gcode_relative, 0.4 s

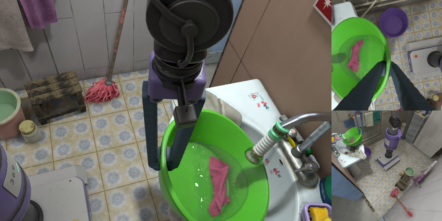R 533 -168 999, 3 -1 -100, -95 31 -4, 2. Camera 404 -392 1580, 25 50 -83, 95 -30 10

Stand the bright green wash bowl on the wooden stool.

G91 G1 X-44.2 Y13.5 Z19.6 A0.1 B1.5 C0.0 S0.0
